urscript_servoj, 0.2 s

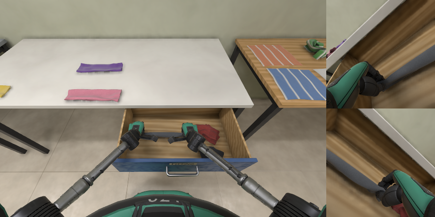R joints 11 22 -43 81 -16 -42 58, 461 -121 652, 12 0 -99, 99 0 12, 0, tips 17 42 122, 22 56 126, 5 52 125, -13 47 122, -28 49 109. L joints 9 18 -37 79 -18 -39 53, 471 123 651, 13 0 -99, -99 0 -13, 0, tips 17 -38 125, 22 -53 126, 3 -49 126, -12 -47 122, -28 -49 109. Torso joints 310. Base. Head 0 49. Camera 104 0 1358, 61 0 -79, 0 -100 0
servoj([0.1837, 0.3770, -0.7486, 1.4203, -0.2864, -0.7316, 1.0148]) # right
rq_move(255) # right
set_thumb([0.017, 0.042, 0.122]) # right
set_index([0.022, 0.056, 0.126]) # right
set_middle([0.005, 0.052, 0.125]) # right
set_ring([-0.013, 0.047, 0.122]) # right
set_little([-0.028, 0.049, 0.109]) # right
servoj([0.1509, 0.3059, -0.6417, 1.3847, -0.3056, -0.6885, 0.9207]) # left
rq_move(255) # left
set_thumb([0.017, -0.038, 0.125]) # left
set_index([0.022, -0.053, 0.126]) # left
set_middle([0.003, -0.049, 0.126]) # left
set_ring([-0.012, -0.047, 0.122]) # left
set_little([-0.028, -0.049, 0.109]) # left
set_torso([0.310])
set_base([0.000, 0.000, 0.0000])
set_head([0.0010, 0.8500])

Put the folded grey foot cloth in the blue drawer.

servoj([0.1627, 0.3752, -0.7457, 1.4189, -0.3114, -0.7194, 1.0311]) # right
set_thumb([0.020, 0.073, 0.104]) # right
set_index([0.019, 0.033, 0.115]) # right
set_middle([0.005, 0.041, 0.119]) # right
servoj([0.1326, 0.3020, -0.6382, 1.3802, -0.3307, -0.6748, 0.9352]) # left
set_thumb([0.021, -0.080, 0.102]) # left
set_index([0.019, -0.028, 0.115]) # left
set_middle([0.005, -0.036, 0.119]) # left
